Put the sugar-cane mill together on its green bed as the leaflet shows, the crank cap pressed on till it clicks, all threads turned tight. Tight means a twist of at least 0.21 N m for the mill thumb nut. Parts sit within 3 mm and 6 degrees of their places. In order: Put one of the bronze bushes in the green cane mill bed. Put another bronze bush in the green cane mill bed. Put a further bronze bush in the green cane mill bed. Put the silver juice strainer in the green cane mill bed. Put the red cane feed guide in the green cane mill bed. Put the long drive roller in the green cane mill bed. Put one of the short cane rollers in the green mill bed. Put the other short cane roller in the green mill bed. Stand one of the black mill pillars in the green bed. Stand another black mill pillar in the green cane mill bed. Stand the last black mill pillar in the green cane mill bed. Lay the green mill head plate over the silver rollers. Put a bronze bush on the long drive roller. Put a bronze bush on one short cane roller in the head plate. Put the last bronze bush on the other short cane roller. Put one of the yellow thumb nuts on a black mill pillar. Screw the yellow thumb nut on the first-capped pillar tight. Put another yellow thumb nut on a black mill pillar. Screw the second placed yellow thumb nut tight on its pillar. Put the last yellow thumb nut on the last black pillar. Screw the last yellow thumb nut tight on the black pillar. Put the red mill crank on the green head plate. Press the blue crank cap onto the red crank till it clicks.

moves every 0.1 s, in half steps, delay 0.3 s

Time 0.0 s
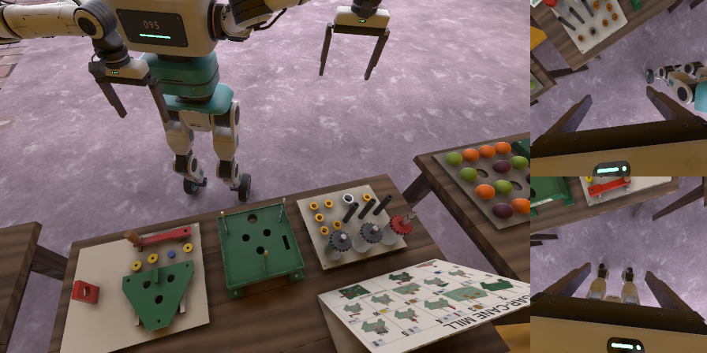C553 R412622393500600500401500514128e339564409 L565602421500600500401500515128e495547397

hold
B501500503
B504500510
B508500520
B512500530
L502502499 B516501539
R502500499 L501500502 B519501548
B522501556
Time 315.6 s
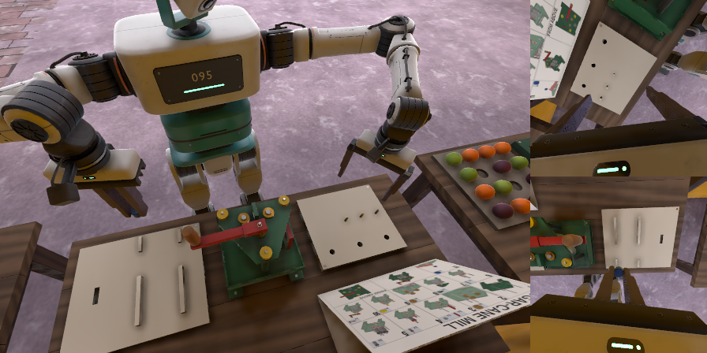C553 R440612309500600500400500492021e365565315 L577645347500600500421500561127e591573420

R609492494
R609492494
R609492494e602480498
R609492494
R611492492
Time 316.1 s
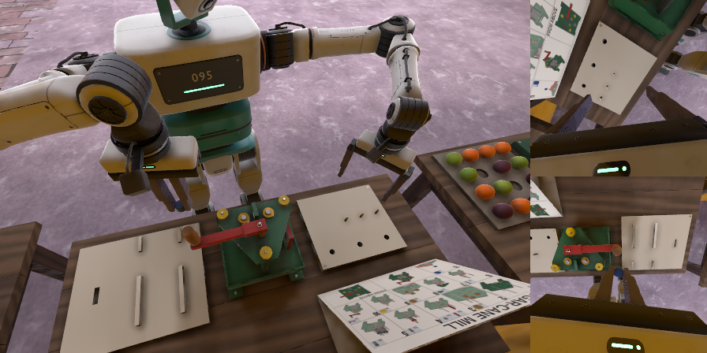C553 R466607308499600501400499492021e394559308 L577645347500600500421500561127e591573420

R609498492
R597524494
R580548493
R546552493
R518544496
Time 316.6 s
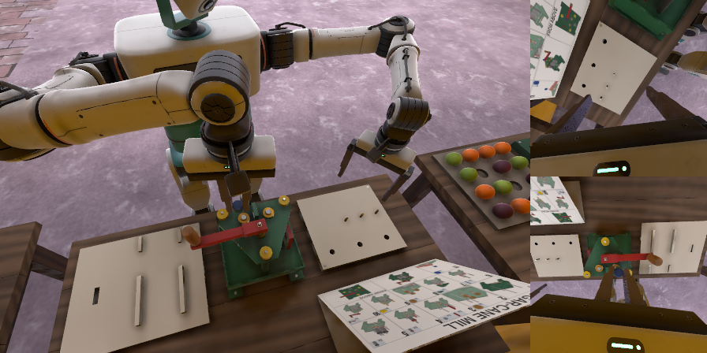C553 R495607307499600501400499492021e423557312 L577645347500600500421500561127e591573420

R503528497
R499514498
R499506498
hold
R500500500
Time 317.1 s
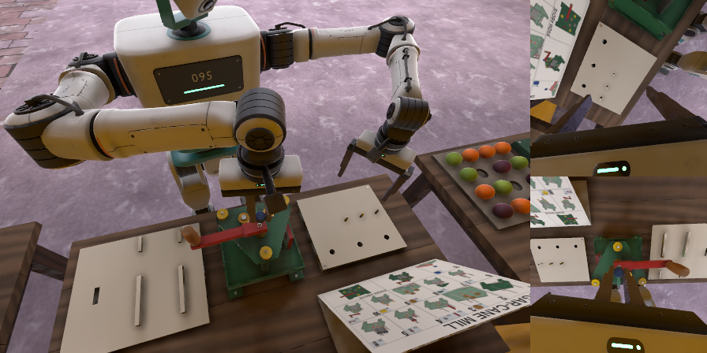C553 R501617306500600500400500492021e427562312 L577645347500600500421500561127e591573420

hold
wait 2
R499512503
R500526506
R498536507
R498536507
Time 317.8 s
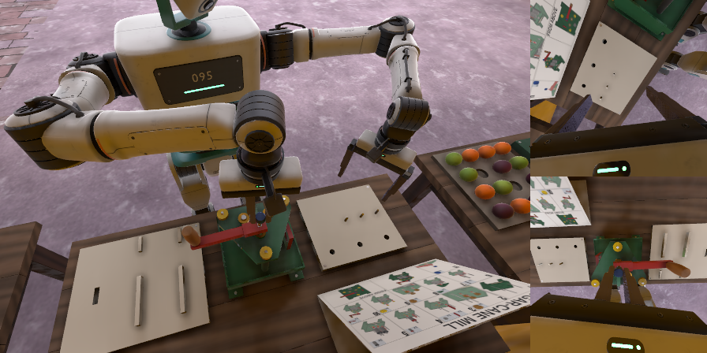C553 R501619307500600500400500492021e427562312 L577645347500600500421500561127e591573420

R497528505
R499520503
R500516500
R500514500
hold
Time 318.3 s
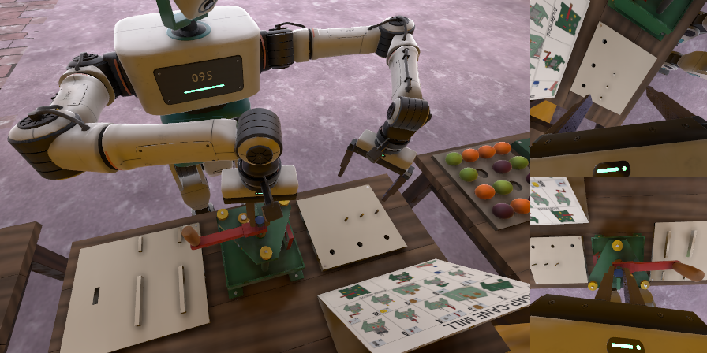C553 R501626308500600500400500492021e426566311 L577645347500600500421500561127e591573420

hold
R500506500
R500510500
R500514500
R500518500
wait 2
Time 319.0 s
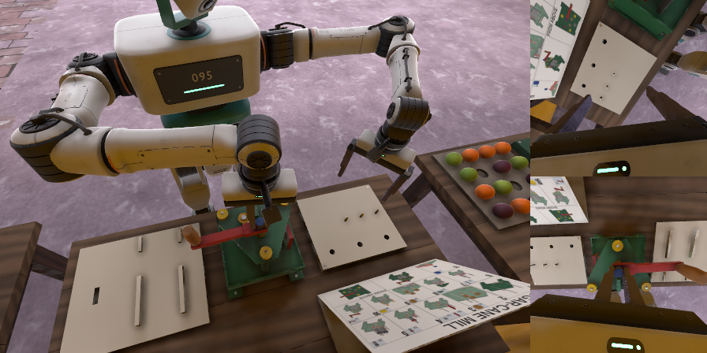C553 R501628308501600500400501492021e426567310 L577645347500600500421500561127e591573420

R497512499
R497506499
R498500501
R498496501
hold
hold
